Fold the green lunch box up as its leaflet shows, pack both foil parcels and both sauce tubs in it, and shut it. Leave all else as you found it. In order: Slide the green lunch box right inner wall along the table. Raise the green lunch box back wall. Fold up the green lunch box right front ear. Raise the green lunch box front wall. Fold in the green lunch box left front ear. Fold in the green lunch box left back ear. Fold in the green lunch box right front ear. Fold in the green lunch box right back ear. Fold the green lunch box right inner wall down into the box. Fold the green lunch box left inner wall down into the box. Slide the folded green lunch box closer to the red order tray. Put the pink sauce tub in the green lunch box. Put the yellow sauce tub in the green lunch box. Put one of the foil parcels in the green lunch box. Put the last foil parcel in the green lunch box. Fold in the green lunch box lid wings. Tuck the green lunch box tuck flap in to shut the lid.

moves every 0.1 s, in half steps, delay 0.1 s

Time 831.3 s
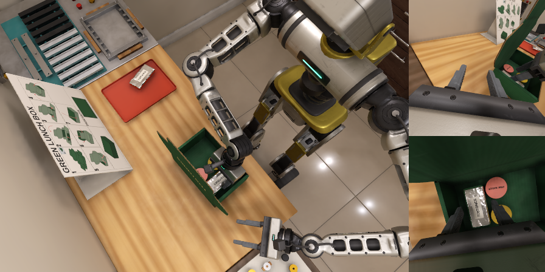C569 R513739308475595479436500576064e496687385 L525726262409537519521500598048e641676257

R462446561500496500500
R449482581501494498500
R441498590501494498500
R441502590501492498503
R441502590502492501500
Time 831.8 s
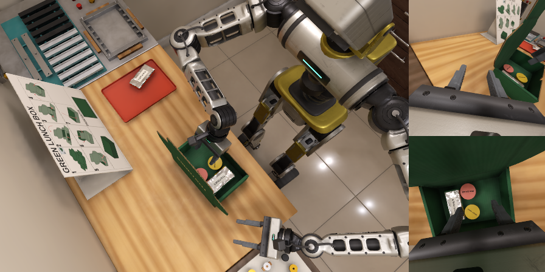C569 R499732329477595478432500573067e486682409 L525726262409537519521500598048e641676257

R442502589502494501500
R440502588501496498500
R439502589501496498500
R439500589500494500500
R439500589500494500500
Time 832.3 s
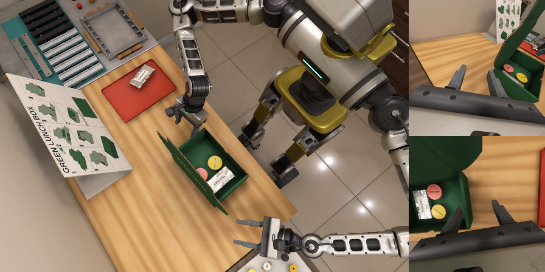C569 R481732354478595477428500569067e487678438 L525726262409537519521500598048e641676257

R439502589503494499500
R439502587503494499500e529472577
R439502587500494500500
R437502588500496500500
R439502589500496500500
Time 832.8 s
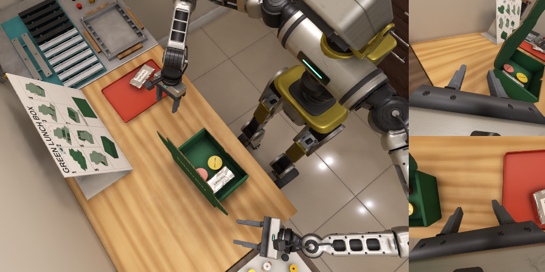C569 R464733378480595476424500565067e495672460 L525726262409537519521500598048e641676257

R439502589500494500500
R437502588503494499500
R440502588503494499503
R440506588500492500500
R440510588500492500500
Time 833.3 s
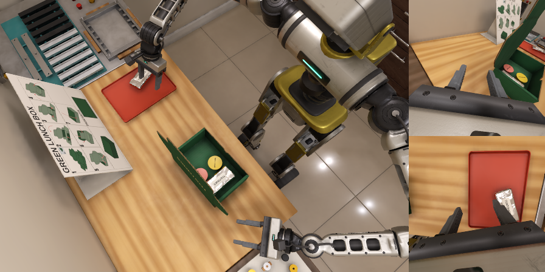C569 R446734402482595476420500560070e503668470 L525726262409537519521500598048e641676257

R442524584502492501500
R449536574502490501500
R470526545
R491510514
hold
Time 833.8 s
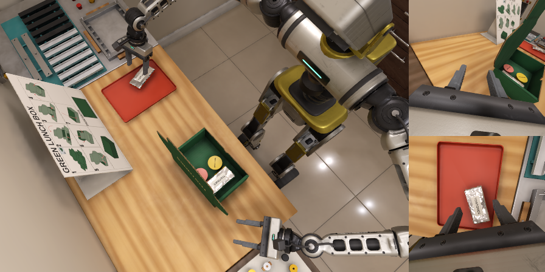C569 R435740418483595475417500556070e503669470 L525726262409538519521500598048e641676257

hold
R498540506501492498500
R498576511501486498500
R500576507
R501552503
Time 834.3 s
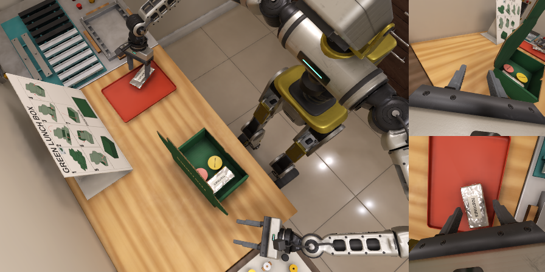C569 R435752419485596475414500550070e501673467 L525726262409538519521500598048e641676257

R502526501
R502524501503500499497
hold
R499520502504500500497
hold
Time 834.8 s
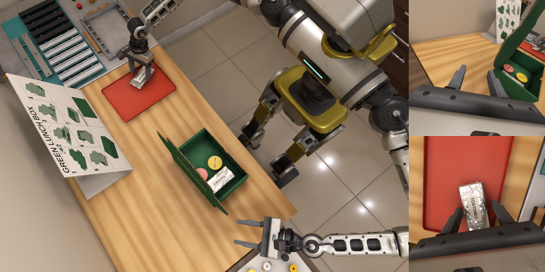C569 R436753419487595473414502550065e501673467 L526726262409537519521500598048e641676257

R498518503503500502497
hold
R498518503503500502497
hold
R500518504505500503497
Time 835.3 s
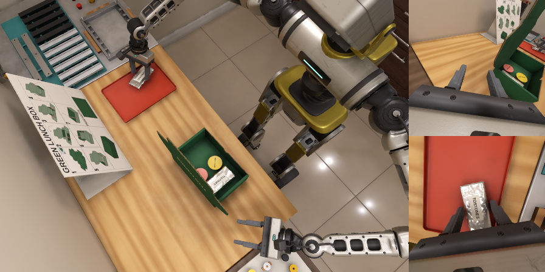C569 R436753418487595473414502550060e501674466 L526726262409537519521500598048e641676257

hold
R498518506503500502497
hold
R498518506503500502497
hold
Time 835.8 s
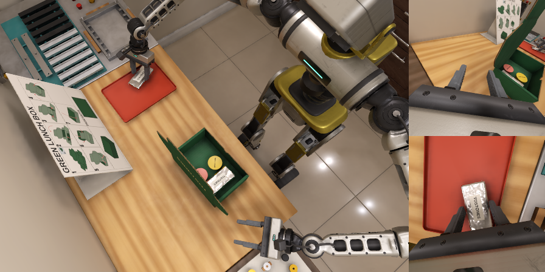C569 R436753418486595473414502550053e501673467 L526726261409537519521500598048e641676257

hold
hold
hold
hold
hold
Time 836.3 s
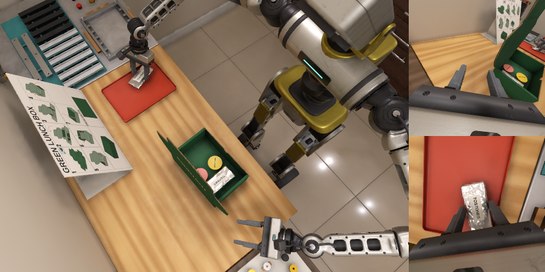C569 R436753418486595473414502550053e501673467 L526726261409537519521500598048e641676257

hold
hold
hold
hold
hold
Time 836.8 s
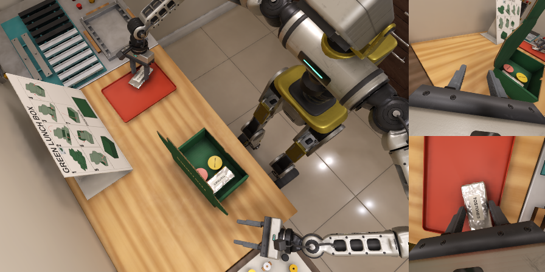C569 R436753418486595473414502550053e501673467 L526726261409537519521500598048e641676257

hold
hold
hold
hold
hold
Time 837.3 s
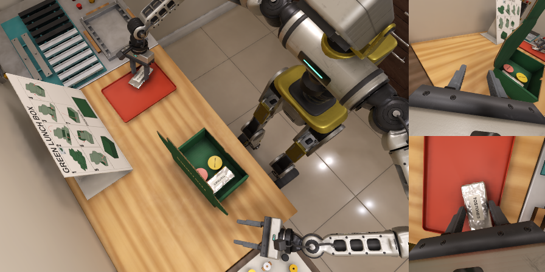C569 R435753418486595473414502550053e501673467 L526726261409537519521500598048e641676257

hold
hold
hold
hold
hold
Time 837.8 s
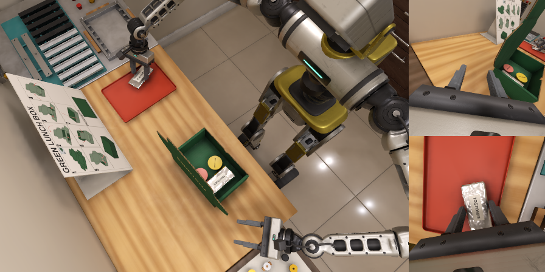C569 R435753419486595473414502550053e501673467 L526726261409537519521500598048e641676257

hold
hold
hold
hold
hold
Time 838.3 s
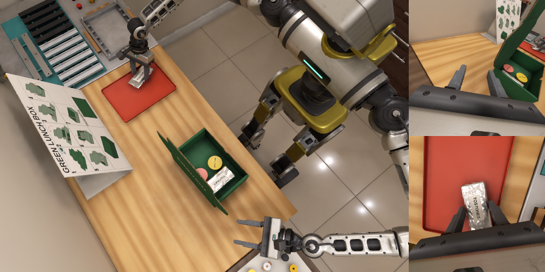C569 R435753419486595473414501550053e501673467 L526726261409537519521500598048e641676257

hold
hold
hold
hold
hold
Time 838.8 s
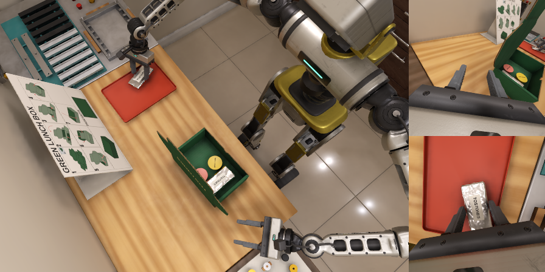C569 R435753419486595473414501550053e501673467 L526726261409537519521500598048e641676257

hold
hold
hold
hold
hold
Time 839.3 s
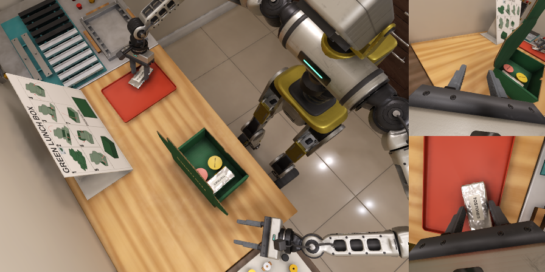C569 R435753419486595473414501550053e501673467 L526726261409537519521500598048e641676257

hold
R500502504
R500474504
R499444502503500502497
R501426498
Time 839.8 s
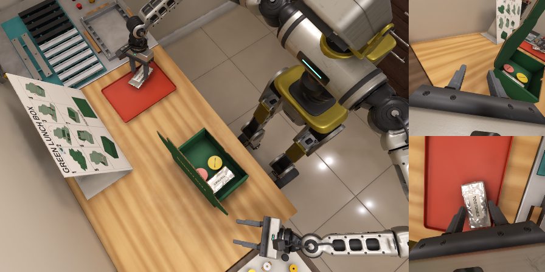C569 R435747419486596475414500550049e502671468 L525726262409538519521500598048e641676257

R500444500500500500497
R500476500
R500496500500500500497
hold
R500500500500500500497
